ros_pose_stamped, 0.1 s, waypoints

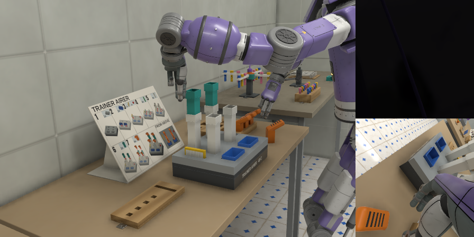R 271 -178 140, 27 -26 -93, 28 94 -19, 44, tips 15 17 124, 23 77 126, 7 76 125, -10 40 66. L 531 366 332, 0 0 -100, -19 98 0, 20, tips 15 -29 124, 23 -64 126, 6 -64 125, -10 -40 66. Base. Camera 299 1413 563, 22 -94 -27, -98 -22 -4
right_pose: {position: {x: 0.2706, y: -0.1784, z: 0.1400}, orientation: {x: 0.125, y: 0.973, z: -0.116, w: 0.154}}
right_gripper: {position: 0.0445}
right_thumb: {thumb_x: 0.0147, thumb_y: 0.0171, thumb_z: 0.1241}
right_index: {index_x: 0.0234, index_y: 0.0769, index_z: 0.1257}
right_middle: {middle_x: 0.0067, middle_y: 0.0763, middle_z: 0.1254}
right_ring: {ring_x: -0.0097, ring_y: 0.0405, ring_z: 0.0661}
left_pose: {position: {x: 0.5312, y: 0.3663, z: 0.3325}, orientation: {x: -0.094, y: 0.996, z: -0.001, w: 0.000}}
left_gripper: {position: 0.0201}
left_thumb: {thumb_x: 0.0150, thumb_y: -0.0292, thumb_z: 0.1243}
left_index: {index_x: 0.0234, index_y: -0.0644, index_z: 0.1255}
left_middle: {middle_x: 0.0064, middle_y: -0.0642, middle_z: 0.1249}
left_ring: {ring_x: -0.0099, ring_y: -0.0398, ring_z: 0.0661}
base: {forward: 0.0000, left: 0.0000, turn_left: 0.000}

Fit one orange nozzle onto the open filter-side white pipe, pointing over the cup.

right_pose: {position: {x: 0.2548, y: -0.1875, z: 0.1496}, orientation: {x: 0.000, y: 0.996, z: -0.053, w: 0.073}}
right_gripper: {position: 0.0450}
right_thumb: {thumb_x: 0.0147, thumb_y: 0.0168, thumb_z: 0.1238}
right_index: {index_x: 0.0234, index_y: 0.0772, index_z: 0.1255}
right_ring: {ring_x: -0.0097, ring_y: 0.0405, ring_z: 0.0662}
left_pose: {position: {x: 0.5305, y: 0.3658, z: 0.3326}, orientation: {x: -0.094, y: 0.996, z: -0.001, w: 0.008}}
left_gripper: {position: 0.0205}
left_thumb: {thumb_x: 0.0142, thumb_y: -0.0289, thumb_z: 0.1243}
left_middle: {middle_x: 0.0064, middle_y: -0.0656, middle_z: 0.1247}
left_ring: {ring_x: -0.0097, ring_y: -0.0401, ring_z: 0.0657}
base: {forward: 0.0001, left: -0.0004, turn_left: 0.000}
